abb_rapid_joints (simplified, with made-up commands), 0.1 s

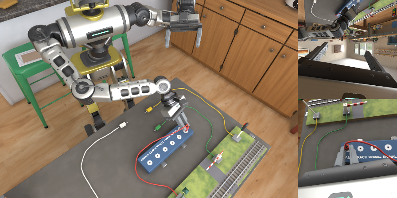R joints 74 -9 -79 63 -142 68 -126, 575 155 63, 61 24 -76, 36 -93 0, 13. L joints 5 68 37 138 -81 67 -8, 370 241 313, 71 -59 -39, 69 68 24, 110. Torso joints 352. Base. Camera 868 -216 780, -53 34 -78, 50 86 3
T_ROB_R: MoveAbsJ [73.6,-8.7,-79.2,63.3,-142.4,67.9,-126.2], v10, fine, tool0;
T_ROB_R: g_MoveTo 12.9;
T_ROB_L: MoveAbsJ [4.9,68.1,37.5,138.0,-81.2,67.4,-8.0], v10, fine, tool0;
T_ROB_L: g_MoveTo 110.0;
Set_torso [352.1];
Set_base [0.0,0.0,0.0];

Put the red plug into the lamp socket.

T_ROB_R: MoveAbsJ [72.4,-8.8,-80.3,62.4,-143.2,66.3,-125.7], v80, fine, tool0;
T_ROB_R: g_MoveTo 0.0;
T_ROB_L: MoveAbsJ [4.9,68.2,37.4,137.9,-81.2,67.3,-8.1], v10, fine, tool0;
Set_base [-0.3,0.0,0.0];
